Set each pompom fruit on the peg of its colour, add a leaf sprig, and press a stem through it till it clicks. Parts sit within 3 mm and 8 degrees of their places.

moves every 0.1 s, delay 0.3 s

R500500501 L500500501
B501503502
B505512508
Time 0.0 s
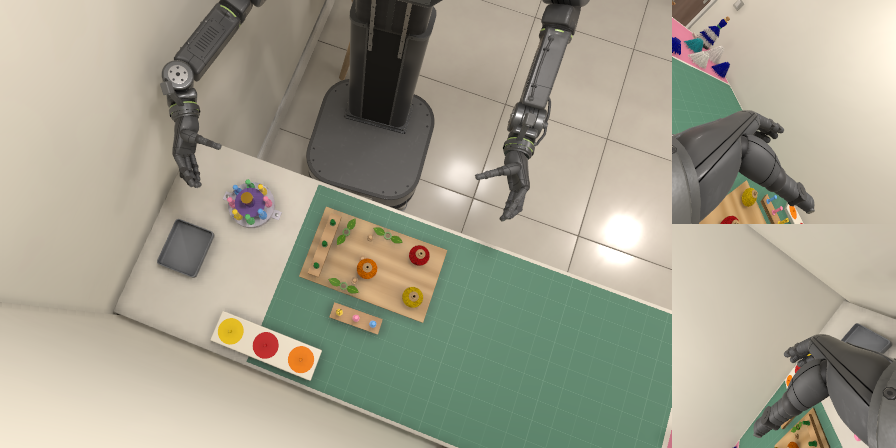C578 R426767339573490432440540430081t513490603i518589604m503590605r489590602l476588586e449763448 L579770322417489444445492583081t513510603i518411604m503411605r489410602l476412586e618745431

L501500500 B509525516
B513537523
B516547529
B519554533
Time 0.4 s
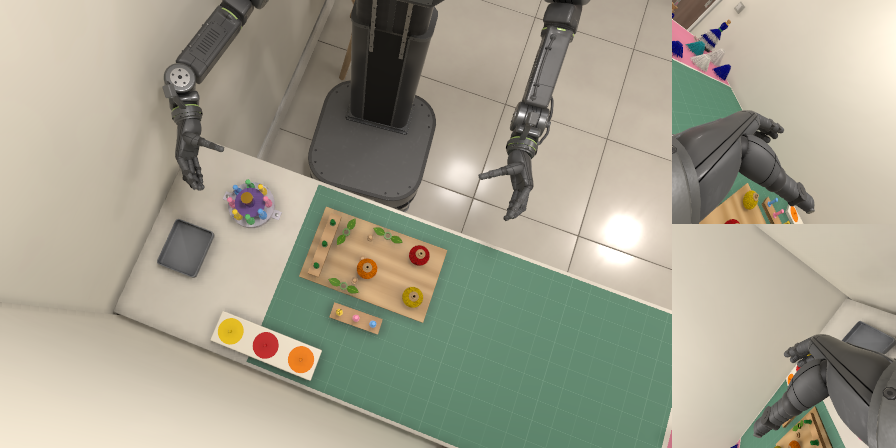C578 R429767336574490433442540429081t513490603i518589604m503590605r489590602l476588586e451763446 L582769322418490443444493582081t513510603i518411604m503411605r489410602l476412586e620745431

R502499499 B520558536
B520559537
B519557536
B518552533
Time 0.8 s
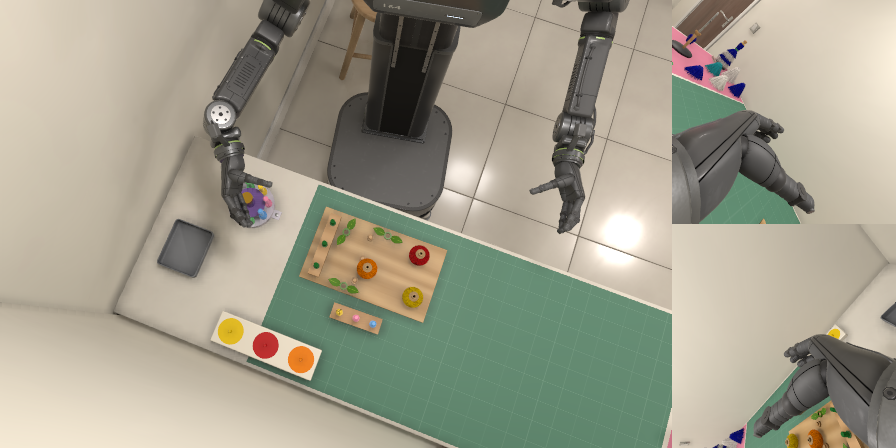C578 R459767314580490440448540424081t513490603i518589604m503590605r489590602l476588586e467763428 L612770314424490436437492577081t513510603i518411604m503411605r489410602l476412586e637745427

B516545528
B513536522
B509524516
B504512508
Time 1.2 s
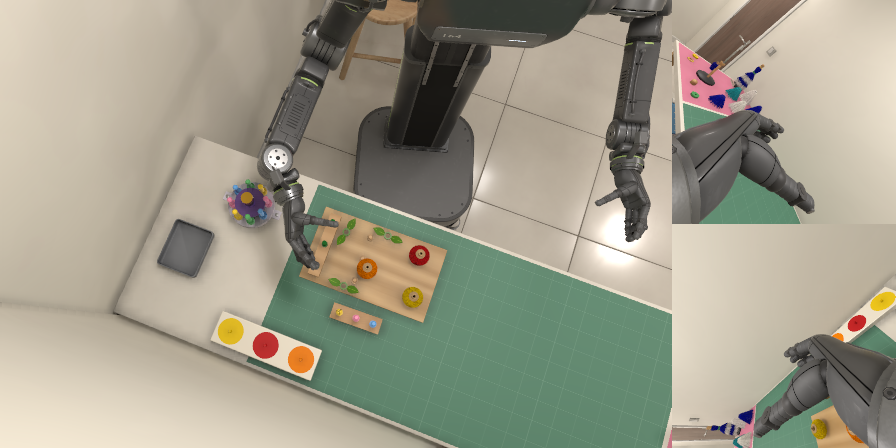C578 R493767293585491449456540419081t513490603i518589604m503590605r489590602l476588586e490763407 L646770309431489428429492570081t513510603i518411604m503411605r489410602l476412586e658745425

hold
hold
hold
hold
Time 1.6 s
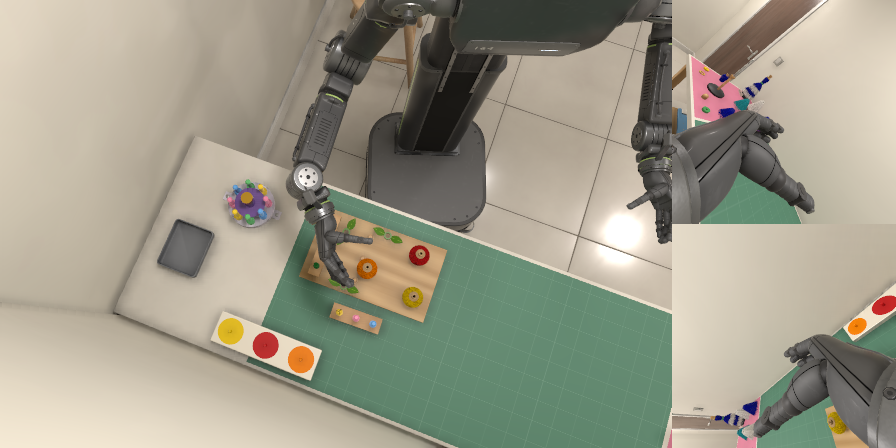C578 R507767287587491452459540418081t513490603i518589604m503590605r489590602l476588586e501763399 L659770308434489426426492567081t513510603i518411604m503411605r489410602l476412586e668745424

hold
hold
hold
hold
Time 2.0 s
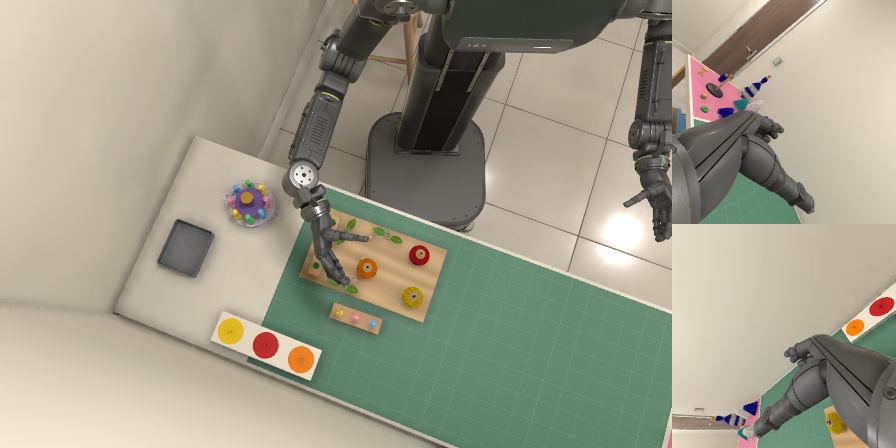C578 R505767287587490452459540418081t513490603i518589604m503590605r489590602l476588586e501763399 L657770309434490426426493567081t513510603i518411604m503411605r489410602l476412586e669745424

R504499504499498504500t500501500i500499500m500499500r500499500l500499500
R510499506499496509500t500505501i500495501m500495500r500495500l500497502
R518498509498493515500t500504501i500495501
R523497511498491519500t500508501i500493501m500495500r500495500
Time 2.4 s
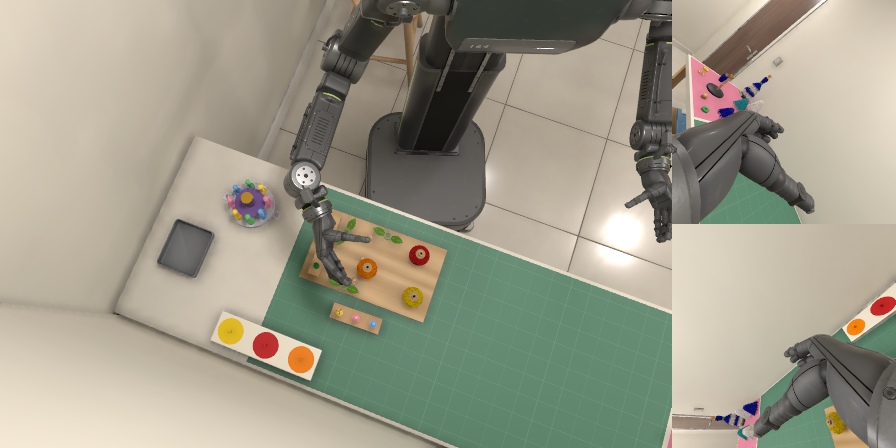C578 R506767287587490452459540418081t513490603i518589604m503590605r489590602l476588586e501763399 L658770309434490426426492567081t513510603i518411604m503411605r489410602l476412586e669745424

R525497512498489522500i500495500m500495500r500495500l500498501
R526497513497489523500m500495500r500495500l500497502
R526497513497489523500t500509501i500496501m500497500l500496502
R526497513497489523500t500500499i500499500m500498500l501500500
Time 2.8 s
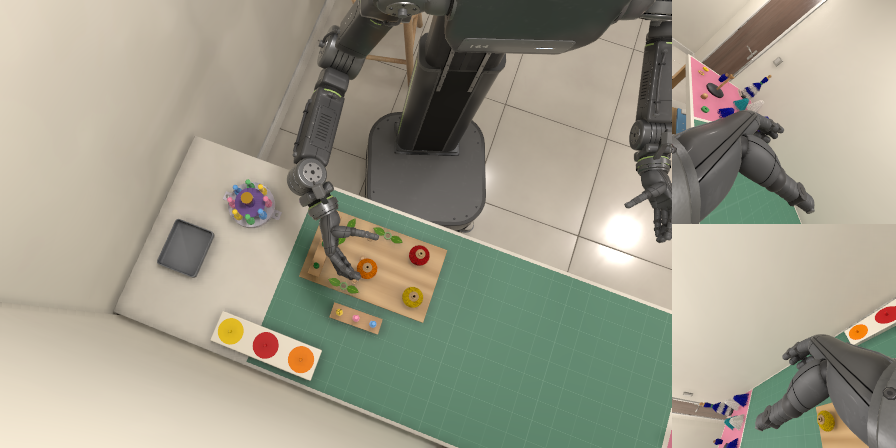C578 R512766290591504459460531414074t513496605i518582606m503584605r490584602l476585587e500762401 L658770309434490426426492567081t513510603i518411604m503411605r489410602l476412586e669745424

R527497513498489522500t500499500i500501500l500498501
R527497513498489522500i500501499
R528497513498489522500t500498500
R527496513497489523500
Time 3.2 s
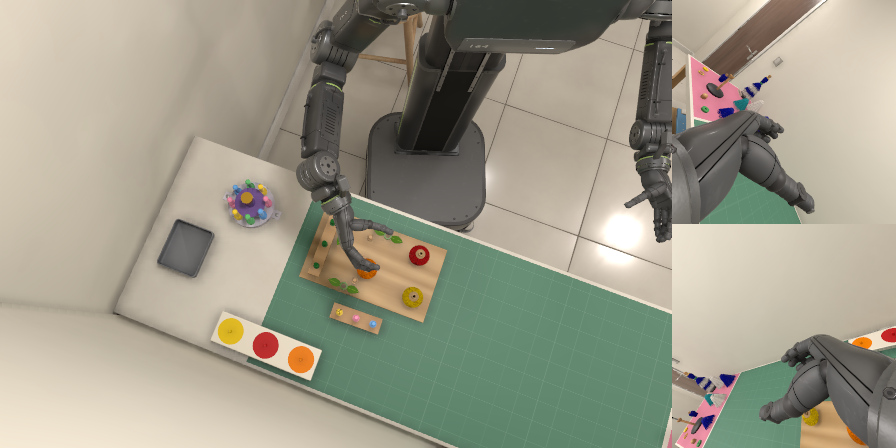C578 R520766294591527469464519409064t513502605i518578606m503580605r490580602l477582589e496760403 L658770309434490426426492567081t513510603i518411604m503411605r489410602l476412586e669745424

R528497513497488523500
R527497512497489522500
R525497511498490520500
R521497510498492517500
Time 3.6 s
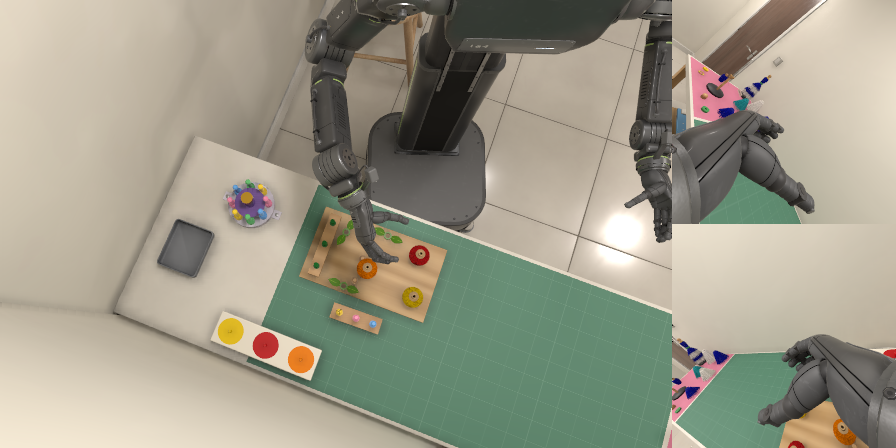C578 R529766299585549479472509405068t513499605i518579605m503580605r490580602l476581590e493759404 L658770309434490426426492567081t513510603i518411604m503411605r489410602l476412586e669745424

R513498507499494511500
R507499504499497506500
hold
hold
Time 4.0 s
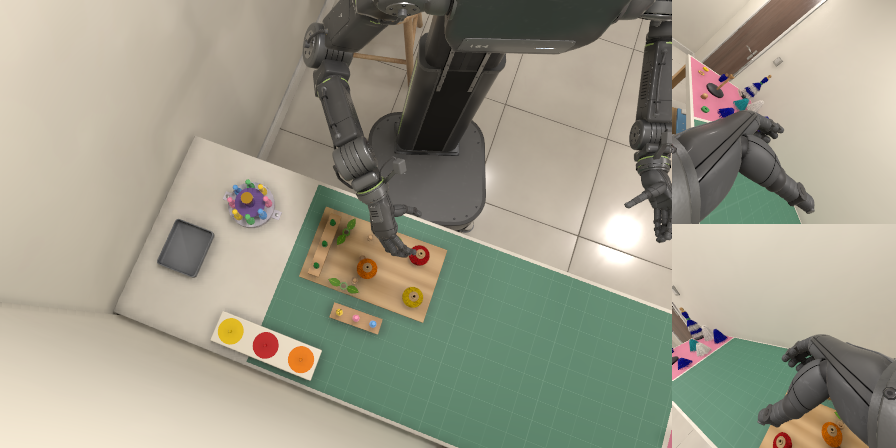C578 R536766302574566486481501402068t513499605i518579605m503580605r490580602l476581590e492759402 L658770309434490426426492567081t513510603i518411604m503411605r489410602l476412586e669745424

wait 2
R499501501 L500501501
R499504501e501505500 L500504501e500505500
R499510501e501511500 L500510500e500510500
R500516500e501518499 L500516500e500517500
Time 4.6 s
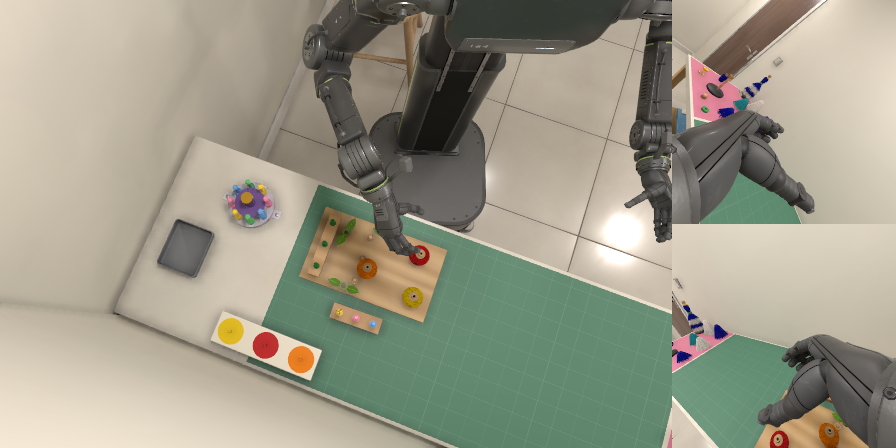C578 R538766303572568487482500402068t513499605i518579605m503580605r490580602l476581590e492759401 L658770309434490426426492567081t513510603i518411604m503411605r489410602l476412586e669745424

R500522500e501523499 L500522500e500523500
R500528500e501527500 L499529500e500527499
R500533501e501529501 L499533501e500529498
R500533501e501529501 L500533501e500530499
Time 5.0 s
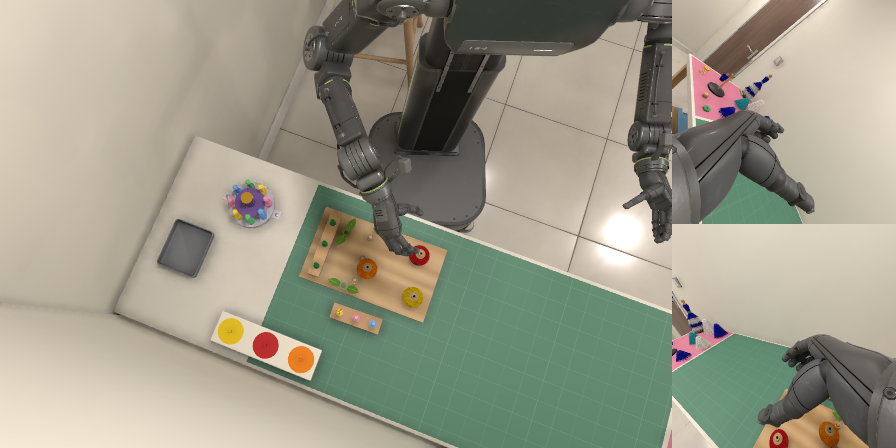C578 R537769303572568487482500402068t513499605i518579605m503580605r490580602l476581590e492761401 L658773309434489426426492567081t513510603i518411604m503411605r489410602l476412586e669748424

R500531501e500529501 L500531501e500529499
R499529500e500529500 L500529501e500529500
R499528500e500529500 L500528500e500529500
R499529500e500529500 L500528500e500529500
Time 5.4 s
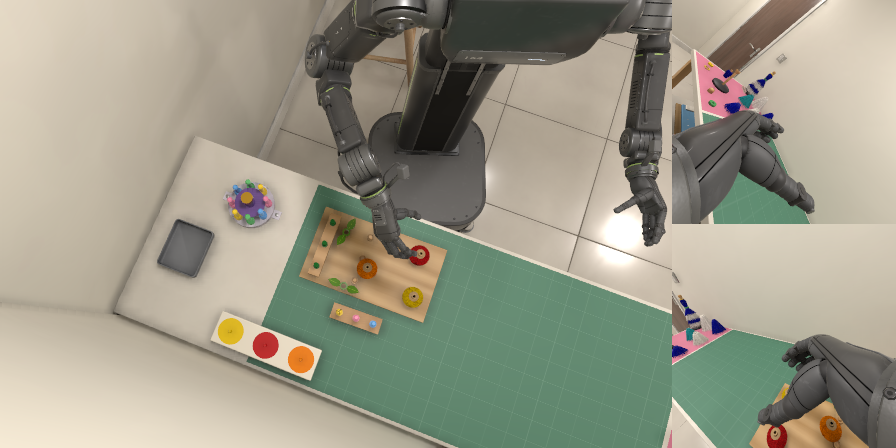C578 R538779303572568487483500402068t513499605i518579605m503580605r490580602l476581590e492770402 L658783309434490426426492567081t513510603i518411604m503411605r489410602l476412586e669757424

R500529501e500529500 L500529500e500529500
R500528501e500529500 L500528501e500529500
R500528501e500529500 L499528501e500529500
R500528501e500529500 L499528501e500529500
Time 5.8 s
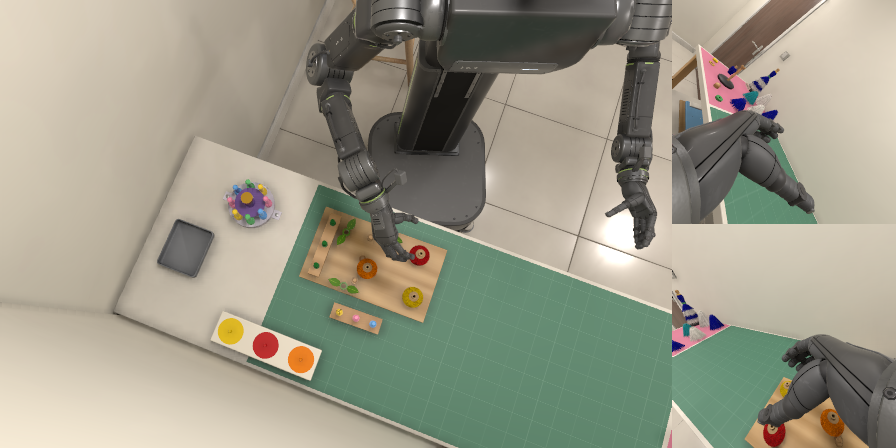C578 R537788303572568487483500402068t513499605i518579605m503580605r490580602l476581590e492779402 L658792309434489426426492567081t513510603i518411604m503411605r489410602l476412586e669766424

R500529500e500529500 L499529501e500529500
R500529500e500529500 L500529500e500529500
R500529500e500529499 L500528500e500529500
R500529501e500529500 L500528500e500529500
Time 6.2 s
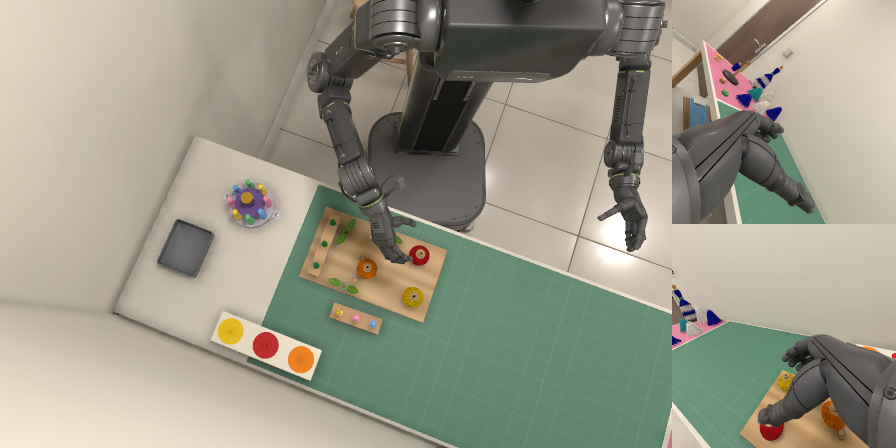C578 R537797303572568487482500402068t513499605i518579605m503580605r490580602l476581590e492789402 L658802309434490426426492567081t513510603i518411604m503411605r489410602l476412586e669775424

R499529501e500529500 L500528501e500529500
R499528501e500529500 L500528501e500529500
R499528500e500529500 L500528501e500529500
R500527500e500529499 L500527500e500529500
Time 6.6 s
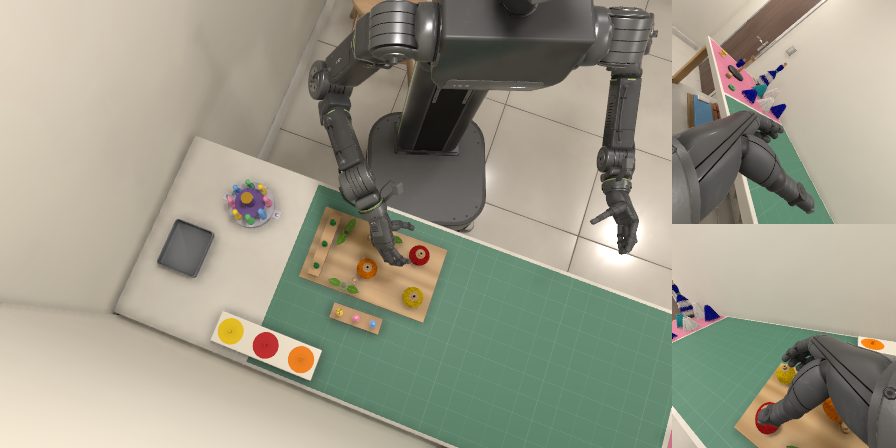C578 R538807303572568487482500402068t513499605i518579605m503580605r490580602l476581590e492798402 L658811309434489426426492567081t513510603i518411604m503411605r489410602l476412586e669785423

R500526500e500529499 L500526500e500528501
R500522501e499528498 L500522500e500527502
R500516501e499522498 L499516501e500521502
Re499514498 L499510501
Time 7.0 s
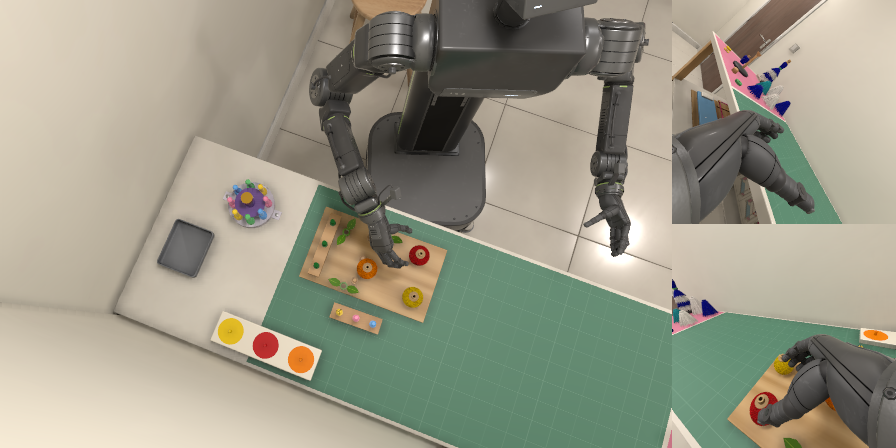C578 R537816303572568487482500402068t513499605i518579605m503580605r490580602l476581590e492807402 L658820309434489426426492567081t513510603i518411604m503411605r489410602l476412586e669794424

hold
hold
hold
L500500500
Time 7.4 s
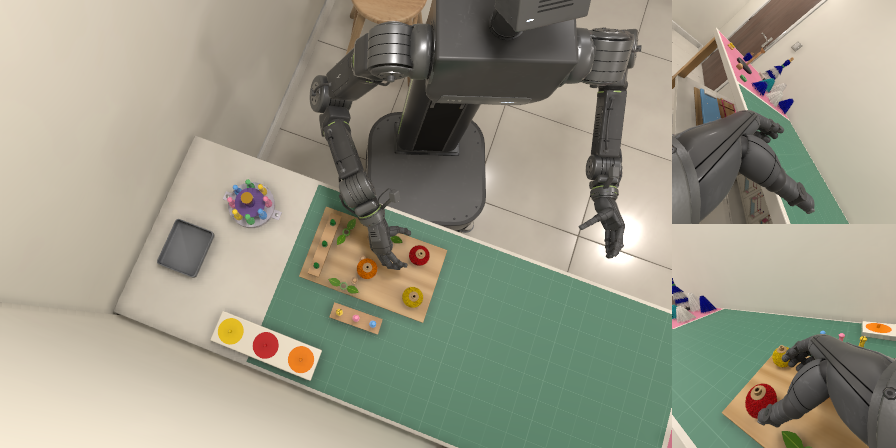C578 R538822303572568487482500402068t513499605i518579605m503580605r490580602l476581590e492815401 L658826309434490426426492567081t513510603i518411604m503411605r489410602l476412586e669801424

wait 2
R507510499
R514520498
R521530497
R524534497
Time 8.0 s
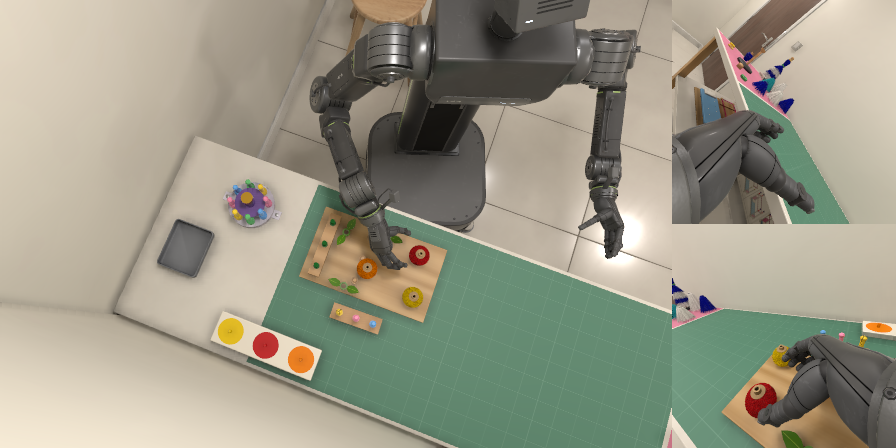C578 R538822303572568487482500402068t513499605i518579605m503580605r490580602l476581590e492815401 L658826309434490426426492567081t513510603i518411604m503411605r489410602l476412586e669802424

R522531497
R518524498
R511515499
hold
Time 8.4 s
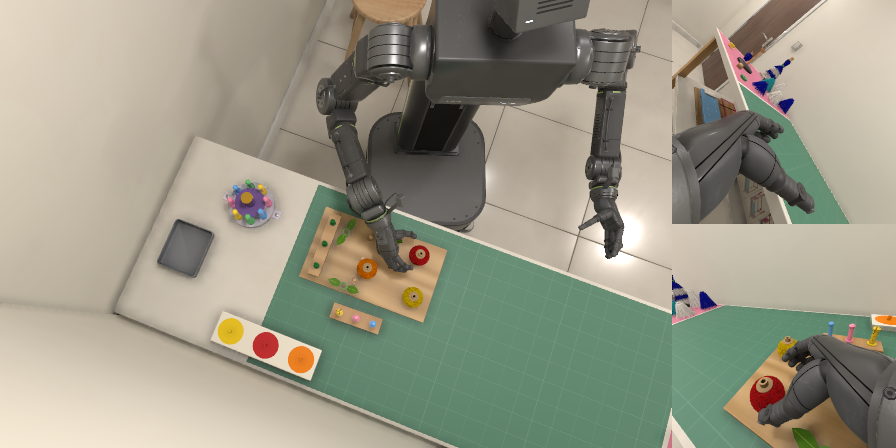C578 R542828302572568487483500402068t513499605i518579605m503580605r490580602l476581590e497817401 L658826309434490426426492567081t513510603i518411604m503411605r489410602l476412586e669802424

hold
hold
hold
Rt500502500i500496500m500497500r500497500l500498501
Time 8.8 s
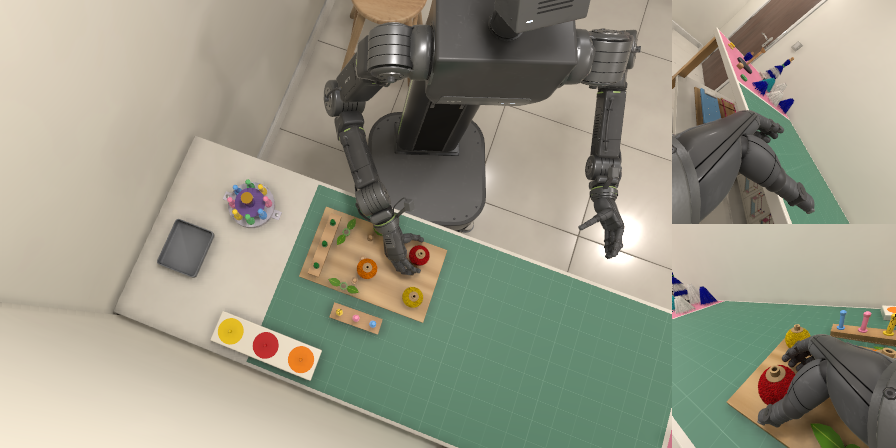C578 R548836301572568487483500402068t513499605i518579605m503580605r490580602l476581590e501819401 L658826309434490426426492567081t513510603i518411604m503411605r489410602l476412586e669802424

Rt500508500i500494500m500492500r500492500l501492502
Rt500511500i500494500m500489500r500490500l501491502
Rt500504500i500494500m500495500r500495500l500496501
Rt500504500i500494500m500496500r500496500l500497500
Ri500498500m500499500
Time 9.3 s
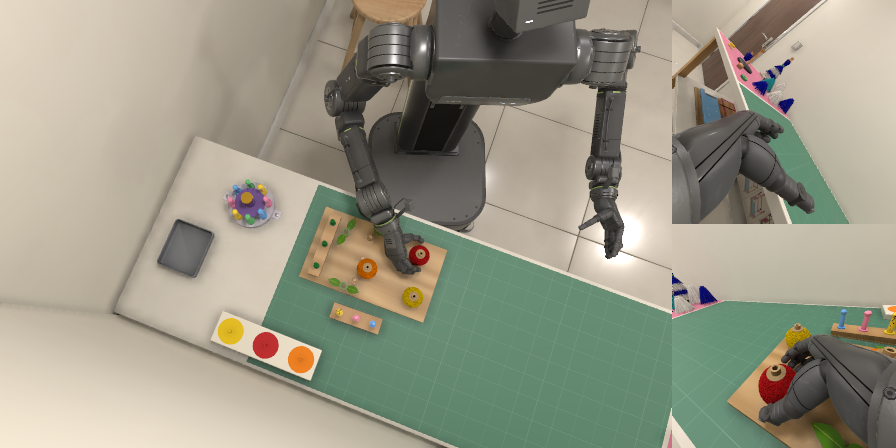C578 R548836301572568487482500402059t513503605i518575605m503575605r490575602l477576591e501819401 L658826309434490426426492567081t513510603i518411604m503411605r489410602l476412586e669802424

Rt500511499i500495500m500497499l500498500
Rt501520497i500490499m500495499r500495500l500496500
Rt502524496i500487499m500493499
R500496500t501519497i500488499
